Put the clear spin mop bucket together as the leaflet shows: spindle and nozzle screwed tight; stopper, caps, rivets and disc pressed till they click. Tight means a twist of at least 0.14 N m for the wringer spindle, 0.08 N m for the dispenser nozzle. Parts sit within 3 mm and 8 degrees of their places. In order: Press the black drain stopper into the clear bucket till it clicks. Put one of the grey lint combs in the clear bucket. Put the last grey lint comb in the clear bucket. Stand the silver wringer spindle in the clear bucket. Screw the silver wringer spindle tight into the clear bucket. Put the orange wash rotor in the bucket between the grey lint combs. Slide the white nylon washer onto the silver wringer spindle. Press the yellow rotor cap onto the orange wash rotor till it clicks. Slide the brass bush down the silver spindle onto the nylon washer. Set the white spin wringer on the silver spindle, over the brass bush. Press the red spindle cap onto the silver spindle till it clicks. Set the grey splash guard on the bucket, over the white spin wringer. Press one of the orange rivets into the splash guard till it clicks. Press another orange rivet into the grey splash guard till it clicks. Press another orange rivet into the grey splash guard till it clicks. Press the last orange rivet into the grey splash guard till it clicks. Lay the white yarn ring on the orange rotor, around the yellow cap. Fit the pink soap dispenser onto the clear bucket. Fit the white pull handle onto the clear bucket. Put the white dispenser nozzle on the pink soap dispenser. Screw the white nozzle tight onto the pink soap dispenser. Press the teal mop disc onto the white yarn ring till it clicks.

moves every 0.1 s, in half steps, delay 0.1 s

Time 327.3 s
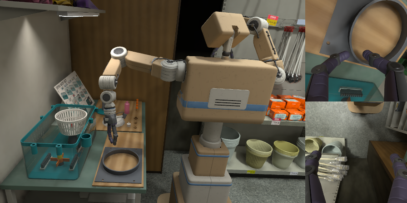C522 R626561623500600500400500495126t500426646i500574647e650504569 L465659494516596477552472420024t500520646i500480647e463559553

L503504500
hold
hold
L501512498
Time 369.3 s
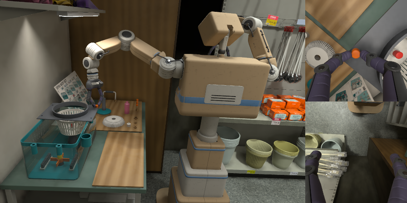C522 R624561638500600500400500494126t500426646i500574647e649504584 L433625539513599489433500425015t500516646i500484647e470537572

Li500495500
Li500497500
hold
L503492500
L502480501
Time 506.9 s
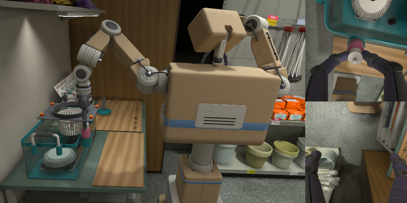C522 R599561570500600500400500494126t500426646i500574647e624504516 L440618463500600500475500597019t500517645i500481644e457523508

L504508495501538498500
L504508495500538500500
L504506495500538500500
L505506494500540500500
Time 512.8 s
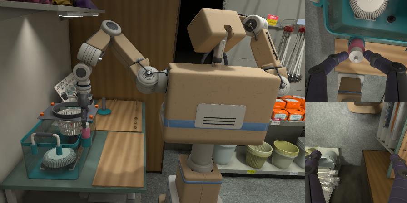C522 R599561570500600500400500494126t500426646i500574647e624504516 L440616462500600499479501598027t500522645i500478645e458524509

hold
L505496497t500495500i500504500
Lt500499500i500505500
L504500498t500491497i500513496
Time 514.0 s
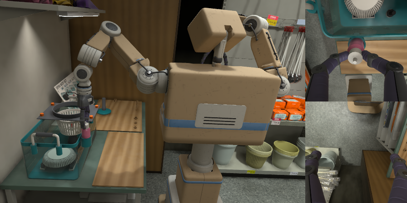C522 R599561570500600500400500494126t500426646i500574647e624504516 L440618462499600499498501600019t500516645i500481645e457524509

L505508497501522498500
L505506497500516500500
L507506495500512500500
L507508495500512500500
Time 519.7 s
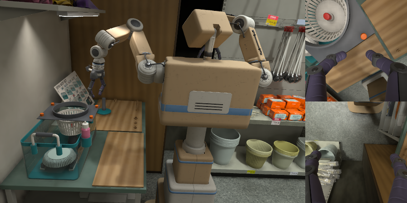C522 R600561606500600500400500495126t500426646i500574647e623504550 L436607532491600505551500586036t500526646i500474646e480520561

hold
hold
hold
hold
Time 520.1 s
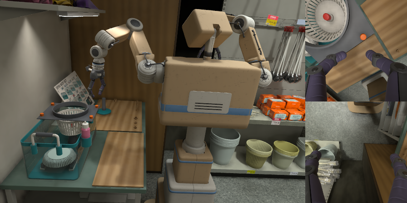C522 R600560606500600500400500495126t500426646i500574647e623504551 L436607532491599505551500586036t500526646i500474646e480520563

hold
hold
hold
hold
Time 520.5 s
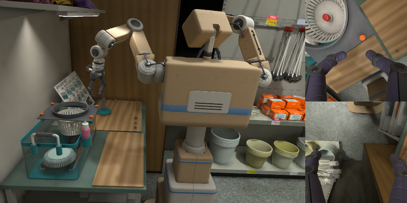C522 R600561606500600500400500495126t500426646i500574647e623504552 L435607532491600505551500586036t500526646i500474646e480520563

hold
L502498501t500502500i500498500
L500500518502506501500
L499504543502514504500t500502500
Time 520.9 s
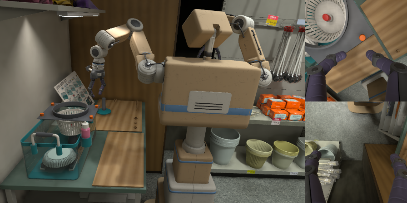C522 R600561606500600500400500495126t500426646i500574647e623504551 L435607533491599505552500586037t500527646i500473646e480521563

L495514566503522505500
L494524583505528507500e526508516
L493530590508530506500e523508513
L493530593508530506500e518520520
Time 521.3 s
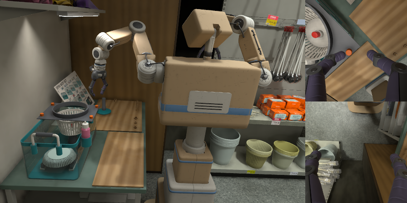C522 R600561606500600500400500495126t500426646i500574647e623504551 L434612548489599509565500576040t500529646i500472646e484523566

L493530593508530506500e512530523
L493530593508530506500e508530522
L493530593508530506500
L492530592511530506500
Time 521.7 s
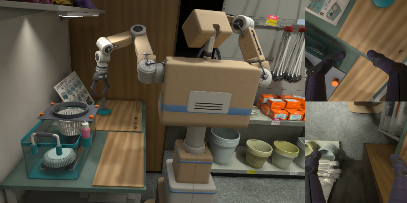C522 R600561606500600500400500495126t500426646i500574647e623504551 L432619568488598515580500560040t500529646i500472646e487528571

L491530593511530506500
L491530593509530505500
L492530592509530505500
L492530592510530503500
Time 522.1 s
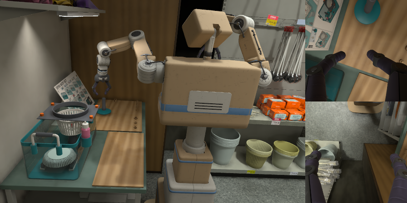C522 R600561606500600500400500495126t500426646i500574647e623504551 L429626588490597523591500541040t500529646i500472646e486535574

L491530593510530503500
L491530593512530505500
L492528592513530503500
L491528586512528502500
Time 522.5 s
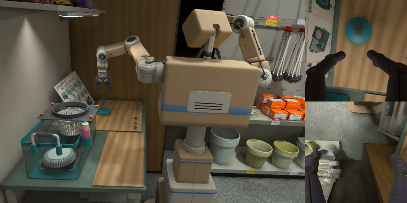C522 R600561606500600500400500495126t500426646i500574647e623504551 L427633609494595530598500520040t500529646i500472646e481544576

L492528563509522502500
L496528543506514502500
L498516522504508501500
hold
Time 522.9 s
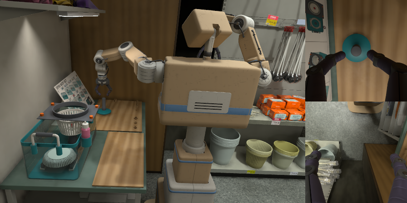C522 R599561606500600500400500495126t500426646i500574647e624504551 L426640621498594535600500506040t500529646i500472646e472552575

hold
hold
L503532497
L503566497502498501500
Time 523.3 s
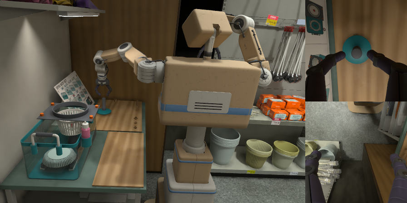C522 R600561606500600500400500495126t500426646i500574647e624504551 L425641622498593536600500505040t500529646i500472646e471554574

L501570496
L503552497502500501500
L503544497
L504540495
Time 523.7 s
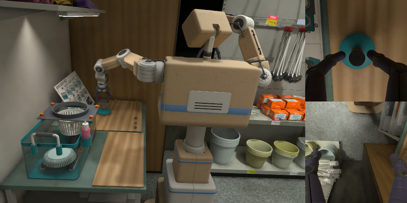C522 R599561606500600500400500495126t500426646i500574647e623504551 L425655622498593536600500506040t500529646i500472646e470563575

L503528497
L503514497
L503504497
hold
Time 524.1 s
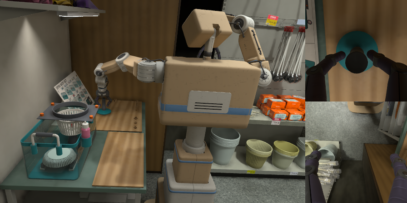C522 R600561606500600500400500495126t500426646i500574647e624504551 L425661622498593536600500506040t500529646i500472646e469568574

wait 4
L503494497
hold
hold
hold
Lt500495500i500504500
hold
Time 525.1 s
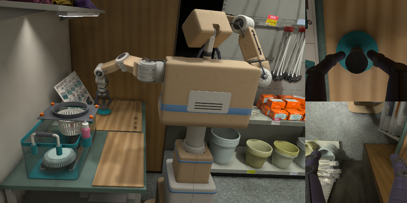C522 R600561606500600500400500495126t500426646i500574647e624504551 L425661622497593536600500506040t500529646i500472646e469569574

Lt500495500i500504500
Lt500495500i500504500
Lt500495500i500504500
Lt500495500i500504500
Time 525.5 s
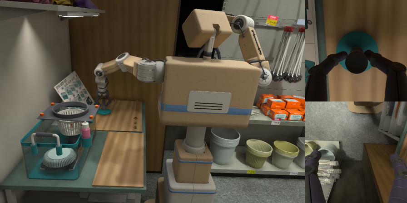C522 R600561606500600500400500495126t500426646i500574647e624504551 L425661622497593536600500506029t500522646i500477646e469569574

Lt500501500i500504501
Lt500502500i500504501
Lt500494498i500507498
Lt500481493i500522490
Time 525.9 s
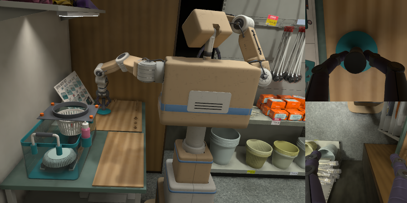C522 R600561606500600500400500495126t500426646i500574647e624504551 L425661622497593536600500506024t500521646i500481647e469569574

Lt500472487i500535480
Lt500471485i500539476
L504478495t500471485i500540476
L505446494500496500500
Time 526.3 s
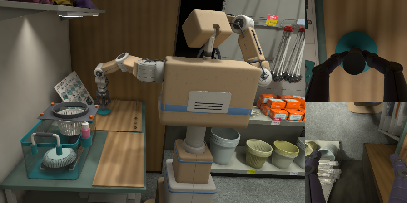C522 R599561606500600500400500495126t500426646i500574647e624504551 L425661622498593536600500506018t500517645i500482646e469569574

L508422481500488500500
L511412455500478500500
L515414432500470500500
L516420417500466500500
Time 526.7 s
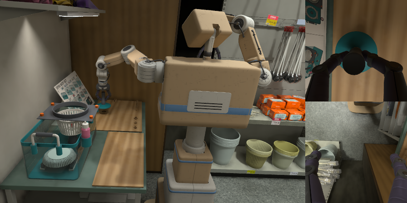C522 R600561606500600500400500495126t500426646i500574647e624504551 L426646616493593536599501517018t500516645i500482646e476557577

L517426410498464499500e550434499
L518432409498466499500e542436493
L519436407498466499500
L518436406498466499500
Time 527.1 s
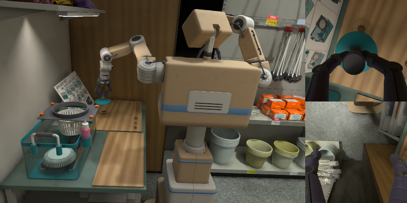C522 R600561606500600500400500495126t500426646i500574647e623504551 L430631597484593534591500541018t500516645i500482646e487543577

L518438403498466499500
L518438403497466497500
L516440402497466497500
L513444402498466499500e518452476
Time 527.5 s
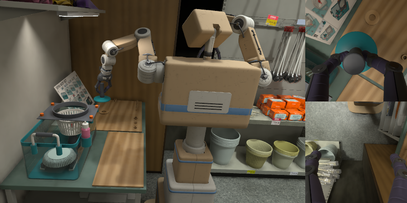C522 R600561606500600500400500495126t500426646i500574647e623504551 L432620580477593530580500560018t500516645i500482646e494531574

L509446398497464500500e511454470
L504450394498464499500e503456468
L498456395498466499500e493460468
L494460394498466499500e484462466
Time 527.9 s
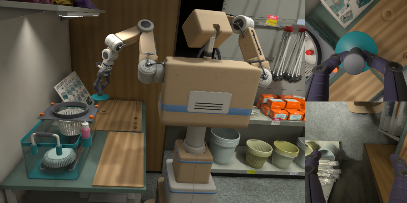C522 R600561606500600500400500495126t500426646i500574647e623504551 L434608557470593523560499580018t500516645i500482646e496521568

L486464390497464497500e477464465
L482468389498464499500
L478474389497464500500
L475478389497466500500
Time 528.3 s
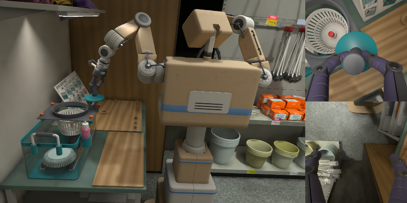C522 R600561606500600500400500495126t500426646i500574647e623504551 L431601534466593515538499593018t500516645i500482646e490512559

L469484389497466500500
L464488390497464500500
L461494393498464499500
L460498395498466499500
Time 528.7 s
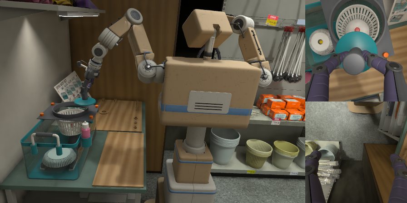C522 R600561606500600500400500495126t500426646i500574647e623504551 L424599512464593505513500599018t500516645i500482646e479509549

L459504396499466502500
L460510397499466502500e439510445
L462524399499464502500e438516444
L462538404499464502500e435528447
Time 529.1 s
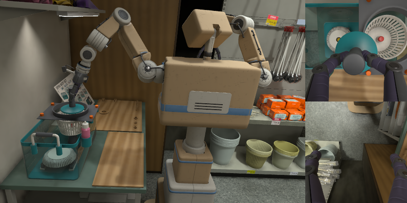C522 R600561606500600500400500495126t500426646i500574647e623504552 L416600492464593498492499600018t500516645i500482646e465509536

L465554417499466502500e428550462
L470570429499466502500e425568472
L478584445497466503500e434568479
L485594462497466503500e444574490
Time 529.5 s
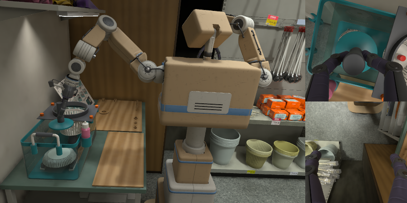C522 R599561606500600500400500495126t500426646i500574647e623505552 L408614473467594488464500593018t500516645i500482646e450519526

L493592476499470502500e452576499
L499578489499478502500
L501554496499486502500
hold
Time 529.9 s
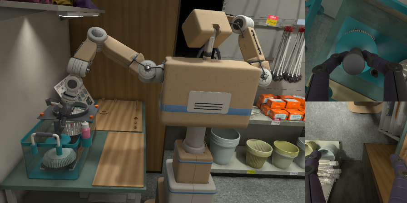C522 R599561606500600500400500495126t500426646i500574647e623504552 L406633469470593481447500585018t500516645i500482646e440533524

hold
L504496498
hold
L501500498
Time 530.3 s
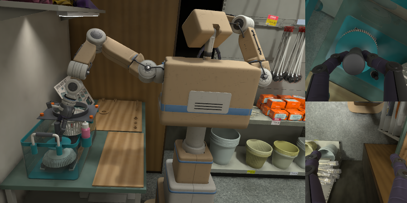C522 R600561606500600500400500495126t500426646i500574647e623504552 L407635468470593480446500584018t500516645i500482646e439535523

L500504497
L501508498
L501508498
L501508498
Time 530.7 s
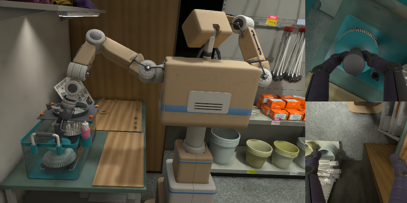C522 R600561606500600500400500495126t500426646i500574647e623504552 L406636468470593480446501584018t500516645i500482646e438536523

L501508498
L501508498
L501508498
L501508498
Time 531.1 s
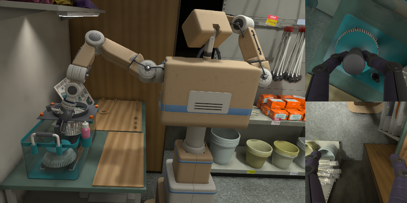C522 R600561606500600500400500495126t500426646i500574647e623504552 L406639469470593480446500584018t500516645i500482646e438537522

L501508498
L501506498
L501506498
L501508498
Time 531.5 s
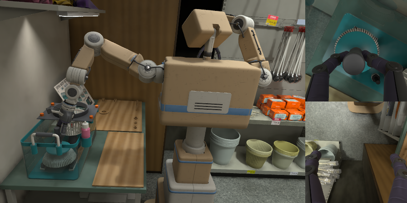C522 R600561606500600500400500495126t500426646i500574647e623504552 L406641469470593480446500584018t500516645i500482646e437538522

L501508498
L501508498
L500508500
L501508498
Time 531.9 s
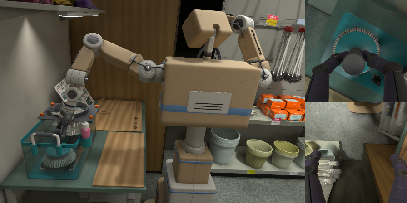C522 R600561606500600500400500495126t500426646i500574647e623504552 L405644469470593480446500584018t500516645i500482646e436540521

L503508500
L504508498
L503508497
L501508498
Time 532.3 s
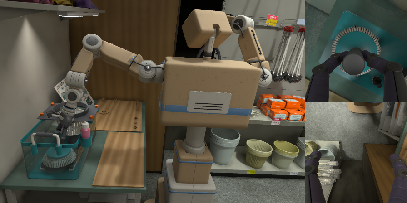C522 R600561606500600500400500495126t500426646i500574647e623504552 L406646469470593480446501584018t500516645i500482646e436541520

L501508498
L501508498
L504510498
L504514498
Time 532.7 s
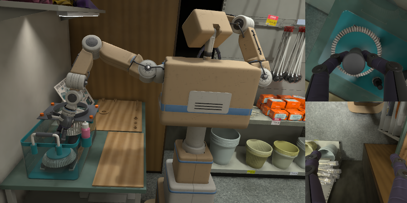C522 R600561606500600500400500495126t500426646i500574647e623504552 L405648469469593480446500584018t500516645i500482646e435542520

L501518498500500497500
L501520498
L504516498
L504508498
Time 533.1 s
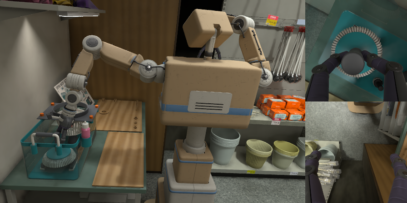C522 R600561606500600500400500495126t500426646i500574647e623504552 L405648469470593479446501584018t500516645i500482646e435543520

L504504498
L504500498
L504498498
L504498498
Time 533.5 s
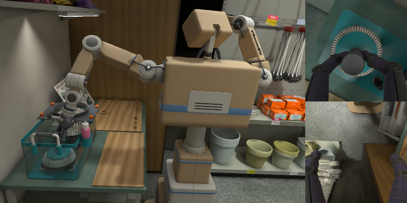C522 R599561606500600500400500495126t500426646i500574647e623504552 L405648469470593479446501584018t500516645i500482646e435543520

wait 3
Lt500482492i500526488
Lt500497499i500505499
Lt500502500i500499500
Lt500504500i500497500
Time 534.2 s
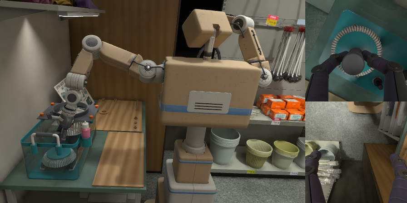C522 R600561606500600500400500495126t500426646i500574647e623504552 L405648469470593479446501584020t500517645i500481646e435542520

Lt500507500i500494500
Lt500508500i500493500
Li500495500
Li500498500
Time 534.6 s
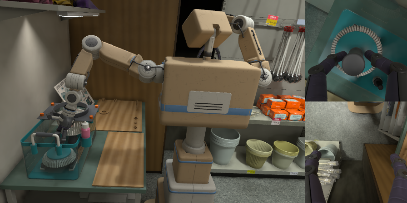C522 R599561606500600500400500495126t500426646i500574647e623504552 L405648469470593479446501584034t500525645i500475646e435543520

L501484498t500500501
L501454498t500500501
L503424497
L503402497
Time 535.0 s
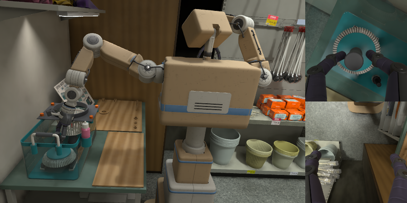C522 R599561606500600500400500495126t500426646i500574647e623504552 L405642469470593479446501584037t500527646i500473646e436540521

L503398497e530446520
L503412497
L501434496
L500464497
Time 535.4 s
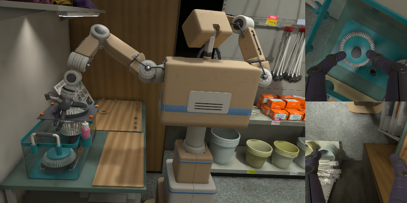C522 R600561606500600500400500495126t500426646i500574647e623504552 L406623469470593479446501584037t500527646i500473646e442530526

L501488498
hold
hold
hold
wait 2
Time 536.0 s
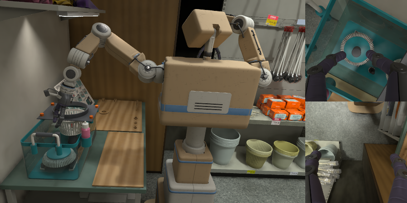C522 R600561606500600500400500495126t500426646i500574647e623504552 L406621469470593479446501584037t500527646i500473646e443528527

hold
L505478504t500510500i500490500
L513458513t500522500i500479500
L528456538t500525500i500475500
L540466561
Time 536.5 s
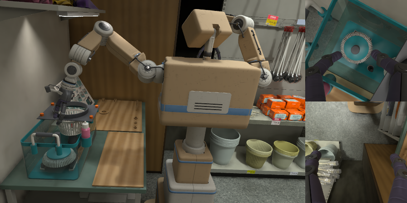C522 R599561606500600500400500495126t500426646i500574647e623504552 L406617470470593479446501584055t500537646i500465647e446526529

L548470573
L550472575
L548474573
L547474572
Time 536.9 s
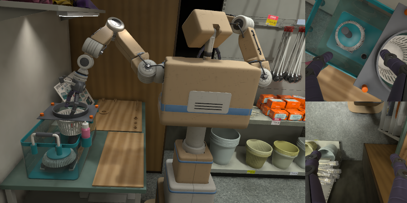C522 R600561606500600500400500495126t500426646i500574647e623504552 L416610487470593479446501584090t500553646i500447646e457521544

L540478559
L533482548
L518490525
hold
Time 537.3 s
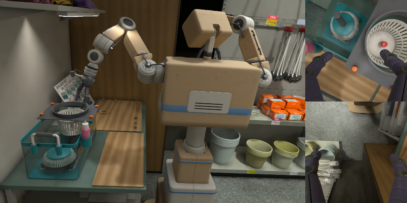C522 R600561606500600500400500495126t500426646i500574647e623504551 L424606499470593479446501584090t500554646i500447646e470520556

L501498498
hold
hold
hold
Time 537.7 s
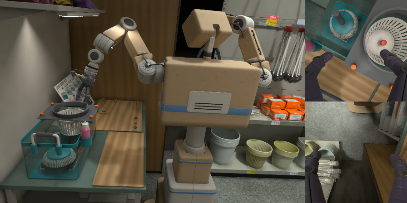C522 R599561606500600500400500495126t500426646i500574647e623504551 L424606500470593479446501584090t500554646i500447646e471520557

L503496497
hold
hold
hold
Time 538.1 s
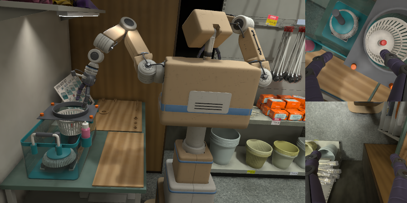C522 R600561606500600500400500495126t500426646i500574647e623504552 L424606500470593479446501584090t500554646i500447646e471519557

hold
hold
hold
hold
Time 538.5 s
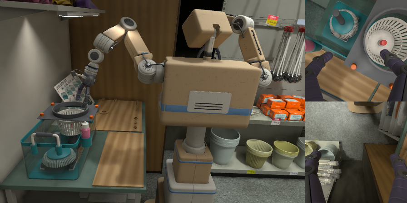C522 R600561606500600500400500495126t500426646i500574647e623504552 L424606500470593479446501584090t500554646i500447646e471519557

done
